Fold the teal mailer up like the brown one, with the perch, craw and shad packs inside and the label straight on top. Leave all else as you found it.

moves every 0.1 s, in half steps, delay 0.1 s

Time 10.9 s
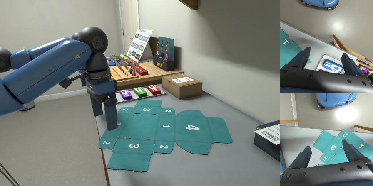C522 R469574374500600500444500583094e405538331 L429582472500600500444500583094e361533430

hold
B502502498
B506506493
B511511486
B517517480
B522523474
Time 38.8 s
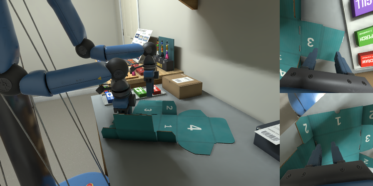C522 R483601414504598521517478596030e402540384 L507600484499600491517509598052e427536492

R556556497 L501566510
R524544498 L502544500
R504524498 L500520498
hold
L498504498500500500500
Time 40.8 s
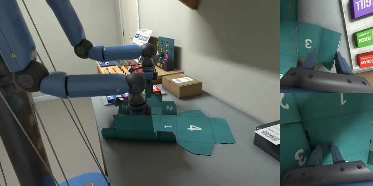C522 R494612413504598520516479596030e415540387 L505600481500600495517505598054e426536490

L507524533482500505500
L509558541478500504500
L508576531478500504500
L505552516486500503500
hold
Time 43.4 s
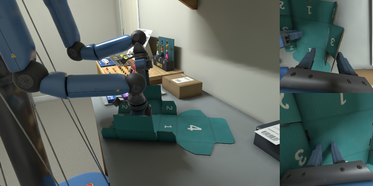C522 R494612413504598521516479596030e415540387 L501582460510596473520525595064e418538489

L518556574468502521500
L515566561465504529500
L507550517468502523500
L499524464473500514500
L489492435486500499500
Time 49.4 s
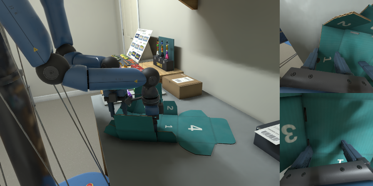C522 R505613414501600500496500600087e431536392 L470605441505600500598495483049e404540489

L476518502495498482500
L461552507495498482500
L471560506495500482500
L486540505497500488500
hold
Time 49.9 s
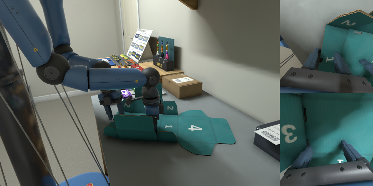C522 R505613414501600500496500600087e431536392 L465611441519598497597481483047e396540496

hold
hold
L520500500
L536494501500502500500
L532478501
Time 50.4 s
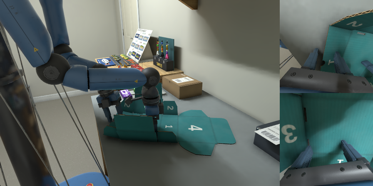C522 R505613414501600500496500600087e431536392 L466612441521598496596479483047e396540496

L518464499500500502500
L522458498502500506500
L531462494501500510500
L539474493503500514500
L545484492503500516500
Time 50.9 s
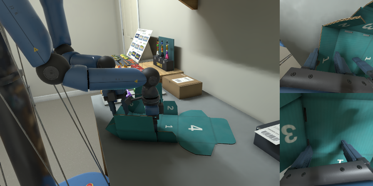C522 R505613414501600500496500600087e431536392 L473603441514599497597485482049e403540490

L551496490503500514500
L551502490503500512475
L535504493501500510500
L516502497501500508460
L504504500500500504460
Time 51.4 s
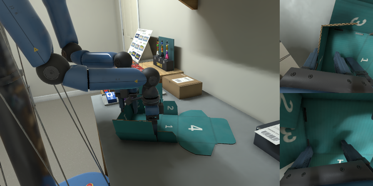C522 R505613414501600500496500600087e431536392 L482602439501600500598499482048e415538482

L500506500500500500460
L498508502500500500469
L498508502
L502508500
hold
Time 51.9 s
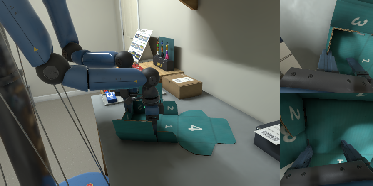C522 R505613414501600500496500600087e431536392 L480601439500600500598501482003e415538483

hold
R496478496502488502503
R503434492506478500507 L504510500
R517408485510472497500
R520416478510468499500 L502512500
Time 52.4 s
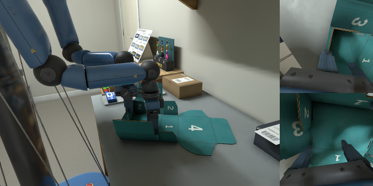C522 R506604413501600503486497599088e429537391 L481601439499600500598501482002e414538483

R520444478506456500500
R518472479500446502500
R518486479500442502500 L502514500
R518492475500440502500
R520494474500440502500
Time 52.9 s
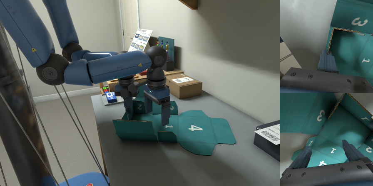C522 R510592406497600507438493578094e434535390 L481601439500600500598500482002e415538483

R523496470498440504500 L502516500
R523498470498440502500
R522500472500442502500
R523498470500442502500 L502518500
R522498472500444502500
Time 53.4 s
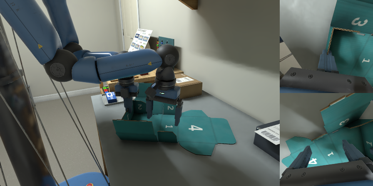C522 R515591399493600504408492538094e440533389 L481601439500600500598501482002e415538483

R516500481500466502500
hold
R504502500500498500500
hold
hold
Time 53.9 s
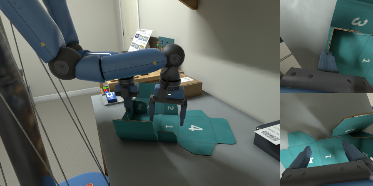C522 R517591396491600502402491518094e443532388 L481601439499600500598501482002e415538483

R502544496500502504500
R500580494501502508500
R500574496
R498548498
R488522501
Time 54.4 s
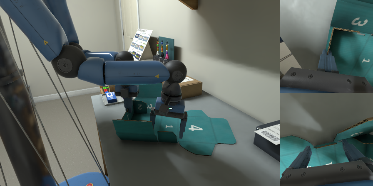C522 R517605395488599502402488518094e446530388 L481601439499600500598501482002e415538483

R478504504500500498500
R480488504505500492500
R478480504509500489500
R472478504511500489500
R467480505511500489496
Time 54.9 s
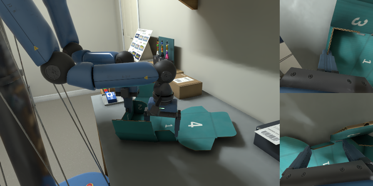C522 R512601396498600508402496518094e434535387 L481601439499600500598501481002e415538483

R463482509513500491500
R461486511512500497490
R461492513510500501500
R459498517508500505487
R459506517
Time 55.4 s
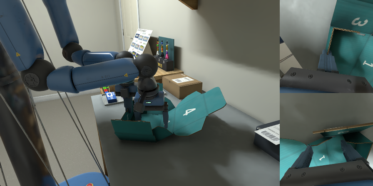C522 R504594399507599516402504518077e420539386 L481601439499600500598501480002e415538483

R459516517503500508491
R460522517 L502518500500496498500
R463528515503500510488
R469530512
R475528508
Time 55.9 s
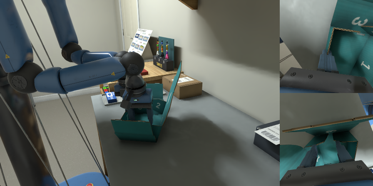C522 R495594402507598516402504519056e413540386 L480601439500600500598499480002e414538483

R485524507
R494520503
hold
hold
hold
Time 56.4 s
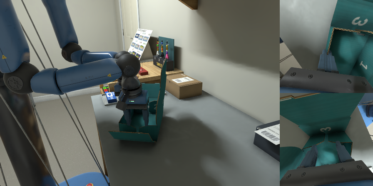C522 R492595403506598516402503519056e410540385 L480601439500600500598500480002e414538483

L504518500500496500513
hold
hold
hold
hold
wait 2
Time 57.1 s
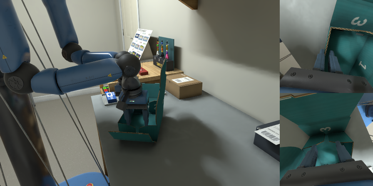C522 R492595403505598517402502519056e410540385 L481601439501600499598499481016e414538483

hold
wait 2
L498510502502500502508
L493476509502502502500
L488438521500500502535
L486436543500480500500
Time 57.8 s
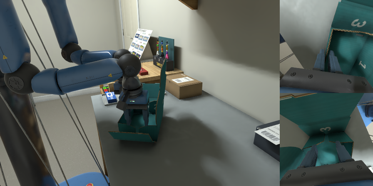C522 R492595403505598517402501519056e410540385 L479595441501600500598499481029e412539485

L485460565500458502500
L485482581500444502500
L485494589502440502500
L489498591502440502500
L497496590500440500516
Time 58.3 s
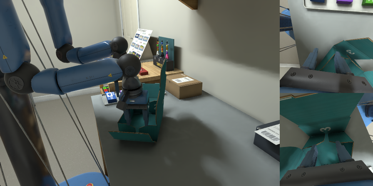C522 R492595403505599517402502519056e410540385 L475589461500600500597500525050e403540491

L509496581495442494500
L524496572491444485500
L535496567490444481500
L543496564488444479500
L549496558488444479500
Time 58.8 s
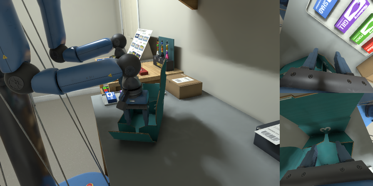C522 R492595403505599517402502519056e410540385 L480587484515599493565495576050e392540493

L554496553488448479500
L569496540488456477500
L586496523488464477500
L600498500488474479500
L606500483490482479500
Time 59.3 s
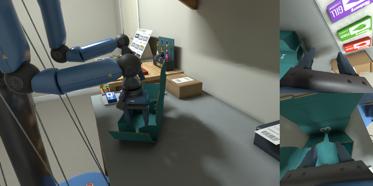C522 R492595403505599517402502519056e410540385 L497586493537593491532496595066e395540492

L610500477490484477500
L602500476490486479500
L566500483493492487500
hold
hold
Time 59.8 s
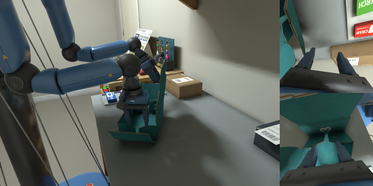C522 R492595403505599517402502519056e410540385 L520585488552585489520500598066e409540493

hold
hold
L504504498
L506506498
L506506497
hold
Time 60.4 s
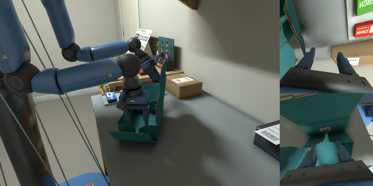C522 R492595403505599517402502519056e410540385 L519586488552585489520500598066e409540493

hold
hold
L497490458
L489480419
L487482417
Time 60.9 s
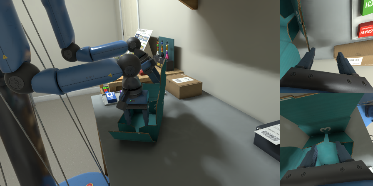C522 R492595403505599516402502519056e410540385 L519584482552585489520500598066e409540492

L490488427
L489492433
L489496433
L488512421
L489526415
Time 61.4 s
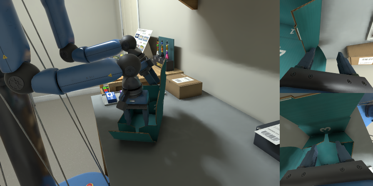C522 R492595403505599516402502519056e410540385 L514581462552585490520500598066e408540490

L492540429500502500500
L494550451
L498556474
L501558492500500502497
L504554504
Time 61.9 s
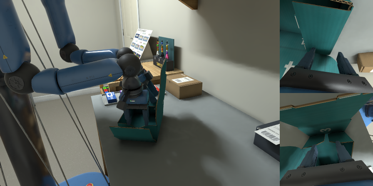C522 R492595404505599517402502519056e410540385 L512594448552585489520500598066e409540488

L505550510500502502486
L503548508
L500546506502500502477
L500540502503500510500
L502536500505500518494
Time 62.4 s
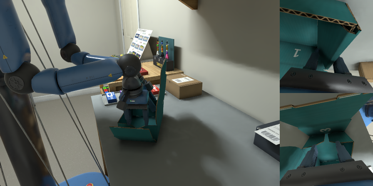C522 R492595404505598517402502519056e410540385 L511606450549586489521500598043e411539488

L506530500504500520500
L506522502505500518463
L506512502
L503508506504500504500
L502506506
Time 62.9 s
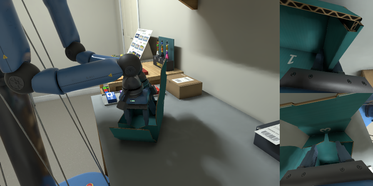C522 R492595404505598517402502519056e410540385 L512609451539592490520502598015e417538485

L502504504
L502500502502500502500
L502496500
hold
L504498500
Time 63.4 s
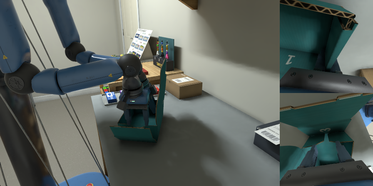C522 R492595403505598517402501519056e410540385 L512609451539592493520499598013e417538485

hold
hold
L504506502495500488508
L504512502494500473500
L504520502494500473500
L500532502495500484508
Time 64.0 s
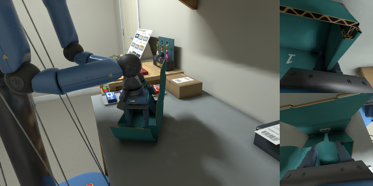C522 R492595404505598517402502518056e411540385 L513609451550586490520500598014e413539487

L498538504
L498542504
L500540504
hold
hold
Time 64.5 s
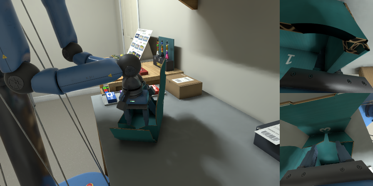C522 R492595404505598517402502518056e411540386 L513610451550586490520500598014e413539487

hold
R503516506 L496524504
R503516510 L494510505
R503506510 L494508504
R502492504498500502511 L496508502498502494500
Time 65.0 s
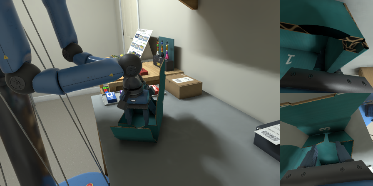C522 R492595405504599516402501519056e411540386 L513610451550586490520500598014e412539487

R499470492482508501500 L496508502
R498450478468518497500
R498440472477534484500
R502436470490546469500
R503446462501552466500
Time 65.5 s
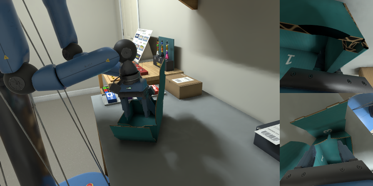C522 R492584400513599499408513537066e409540386 L512610451550586490520500598014e412539487

R502460454506554470500
R498476448512556477500
R497488444518556479500
R497494442520558482500
R495496439519558484500
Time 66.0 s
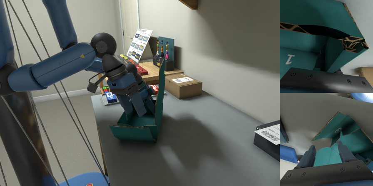C522 R492576384536593495449524583066e393539384 L512610451550586490520500598014e412539487

R495500439521558484500
R497506440519558484500
R501518436519554484500
R504534432520550482500
R510556431519546484500
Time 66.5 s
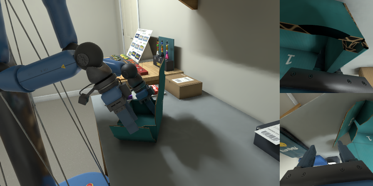C522 R491578368546588492497511599066e387538388 L512610451550586490520500598014e412539487

R511568437517538485500
R509546461509522491500
R503516486
R500502500500500500500
hold
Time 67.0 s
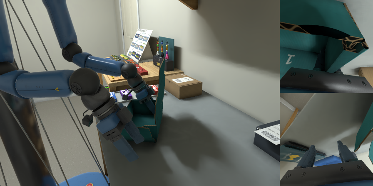C522 R493589357552585489521500598066e388538391 L512610451550586490520500598014e412539488

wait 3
R502498502
hold
hold
R500500502
hold
hold
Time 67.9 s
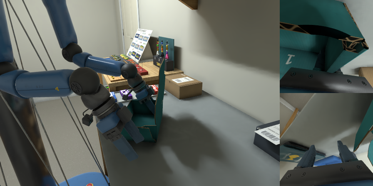C522 R493589358552585490520500598066e387538391 L512610451550586490520500598014e412539487

R506490529
R512478555
R513476567
R513476567
R514480569500498500500
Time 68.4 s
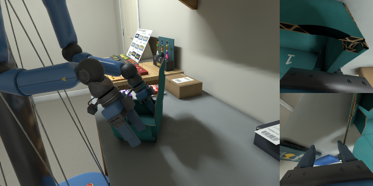C522 R495584369552585489520500598066e386538389 L512610451550586490520500598014e412539487

R516484574
R516488576
R516492578
R517508586
R519524588
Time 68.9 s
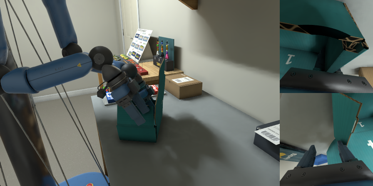C522 R499580390552585489520500598066e389539383 L512610451550586490520500598014e412539487

R516538570
R512548547
R506554527
R501554510
R498552498
